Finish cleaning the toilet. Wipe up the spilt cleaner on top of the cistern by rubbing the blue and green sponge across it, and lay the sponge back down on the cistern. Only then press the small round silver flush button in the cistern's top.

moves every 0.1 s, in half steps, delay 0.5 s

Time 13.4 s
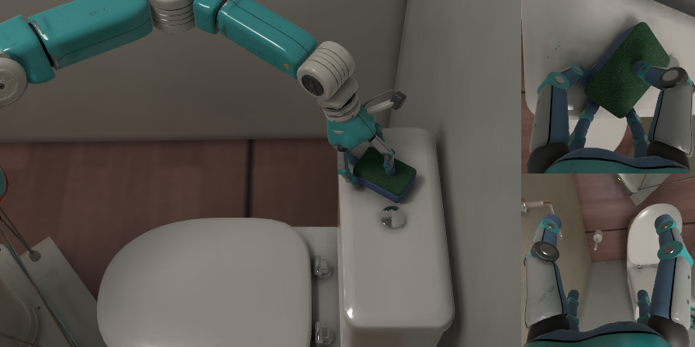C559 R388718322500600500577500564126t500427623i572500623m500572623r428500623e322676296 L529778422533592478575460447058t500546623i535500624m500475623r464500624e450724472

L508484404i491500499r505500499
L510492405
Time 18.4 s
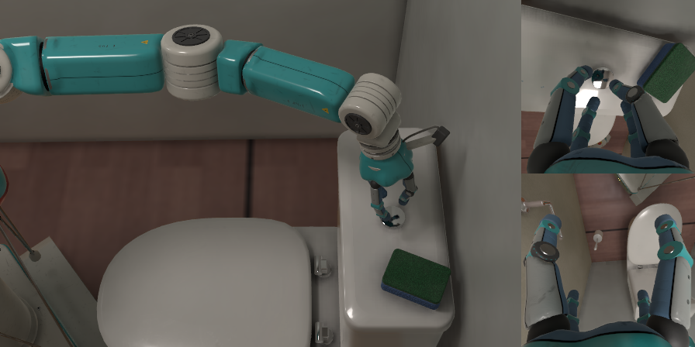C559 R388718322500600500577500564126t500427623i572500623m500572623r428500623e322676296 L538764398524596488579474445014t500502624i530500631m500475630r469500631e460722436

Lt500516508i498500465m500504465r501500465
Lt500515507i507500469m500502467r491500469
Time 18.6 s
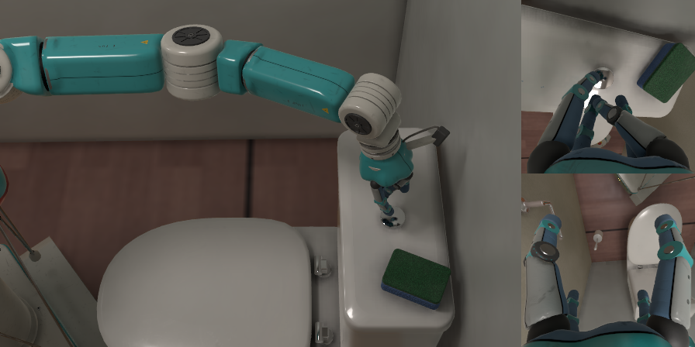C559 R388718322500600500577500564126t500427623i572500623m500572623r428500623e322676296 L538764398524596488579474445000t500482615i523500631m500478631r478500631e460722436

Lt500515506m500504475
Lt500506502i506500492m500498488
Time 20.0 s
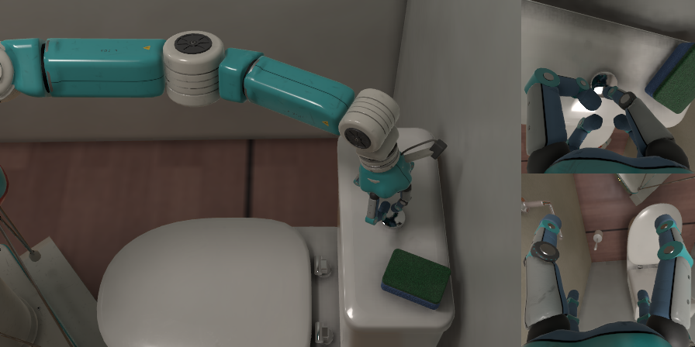C559 R388718322500600500577500564126t500427623i572500623m500572623r428500623e322676296 L538774398523597488579474444006t500500623i519500591m500481591r481500591e460726436

L499524502
L497528501
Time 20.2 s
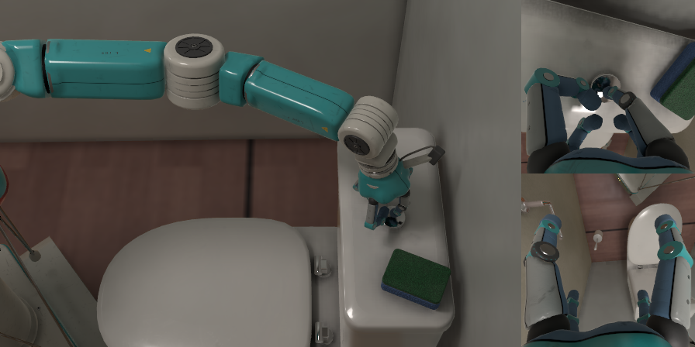C559 R388718322500600500577500564126t500427623i572500623m500572623r428500623e322676296 L538777398524596488579474444006t500500623i519500591m500481591r481500591e460728436

L497530501
L496534502
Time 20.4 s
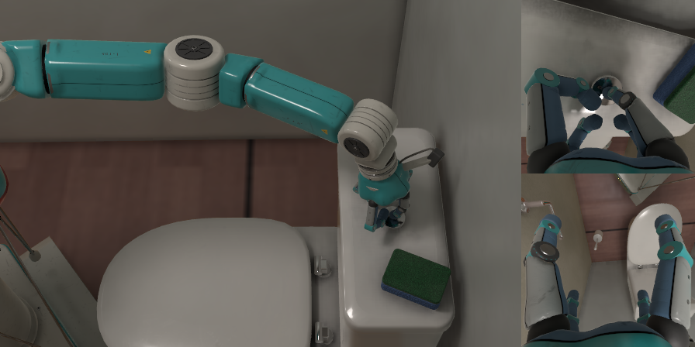C559 R388718322500600500577500564126t500427623i572500623m500572623r428500623e322676296 L538779398524596488579473445005t500500623i519500591m500481591r481500591e460729436

L496536502t500502502
Lt500503502
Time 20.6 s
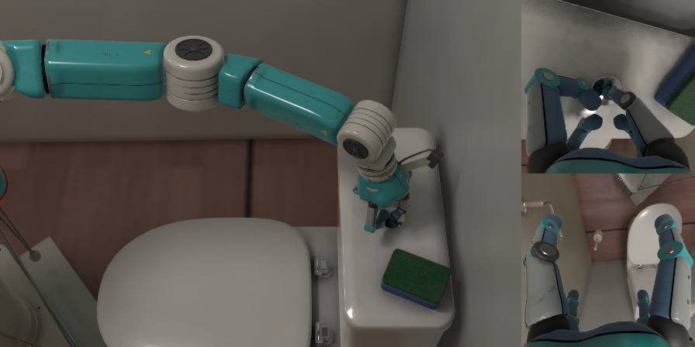C559 R388718322500600500577500564126t500427623i572500623m500572623r428500623e322676296 L538779398525596488579473445005t500499623i519500591m500481591r481500591e460729436

hold
Lt500504503
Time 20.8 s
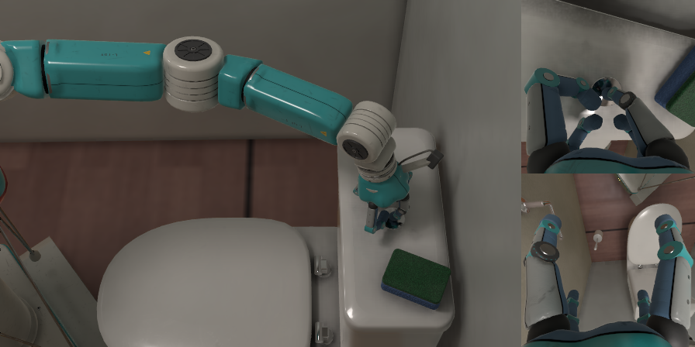C559 R388718322500600500577500564126t500427623i572500623m500572623r428500623e322676296 L538780398525596487579472445004t500499622i519500591m500481591r481500591e460729436

hold
L495532504
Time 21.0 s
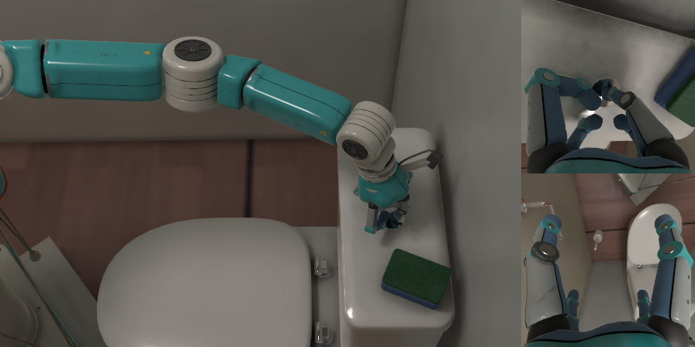C559 R387718322500600500577500564126t500427623i572500623m500572623r428500623e322676296 L538780398526596487578471445004t500498622i519500591m500481591r481500591e459730436

L493512503t500504503
L491488504t500505503
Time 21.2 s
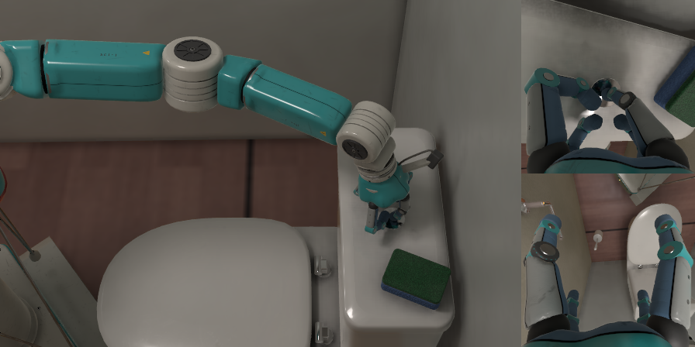C559 R387718322500600500577500564126t500427623i572500623m500572623r428500623e322676296 L538780398526596487578471445004t500498622i519500591m500481591r481500591e459730435

L485454502t500504503
L476426501e498480529
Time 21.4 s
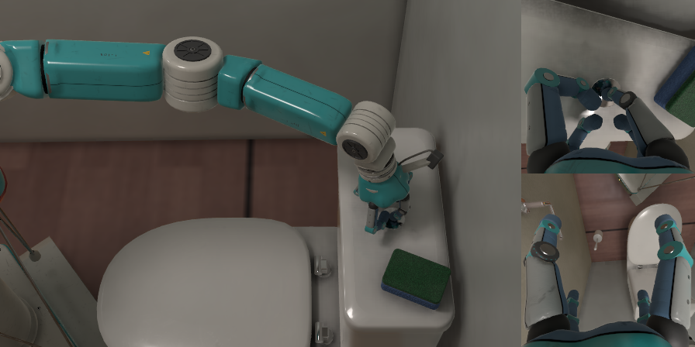C559 R387718322500600500577500564126t500427623i572500623m500572623r428500623e322676296 L538780398526596487578471445004t500498621i519500591m500481591r481500591e459730435

L463406503t500499499
L451408503t500497498
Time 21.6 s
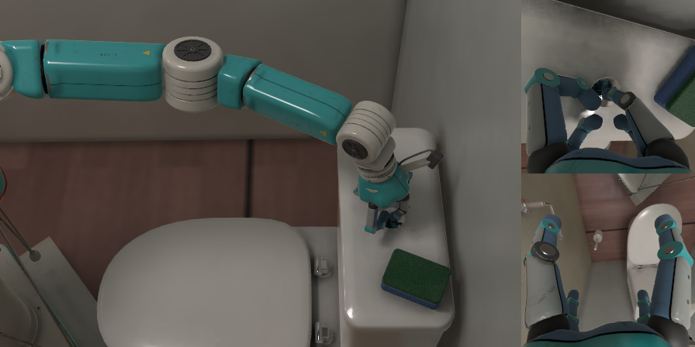C559 R387718322500600500577500564126t500427623i572500623m500572623r428500623e322676296 L538780398526596487578471445004t500498622i519500591m500481591r481500591e459730436

L446422504
L446438504
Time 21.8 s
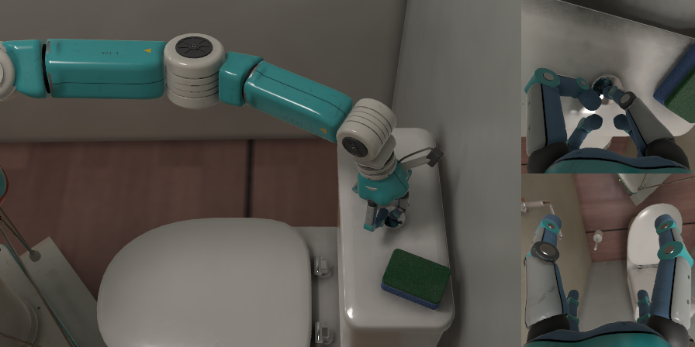C559 R388718322499600500577500564126t500427623i572500623m500572623r428500623e322676296 L537778398524596488579474445007t500501624i519500591m500481591r481500591e460729437

L453454504
L466470502
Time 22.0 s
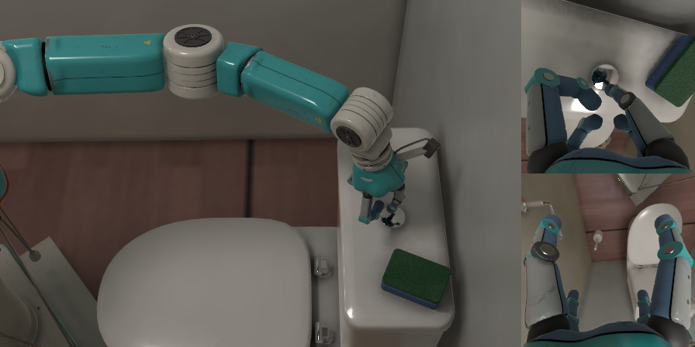C559 R388718322500600500577500564126t500427623i572500623m500572623r428500623e322676296 L534769398524596488579474445009t500503626i519500591m500481591r481500591e460727440

L481484500
hold
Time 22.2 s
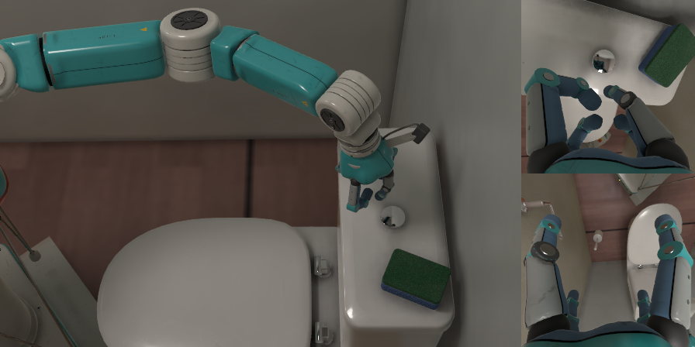C559 R388718322500600500577500564126t500427623i572500623m500572623r428500623e322676296 L530762398524596488579474445007t500502624i519500591m500481591r481500591e459723445

L499498502
hold
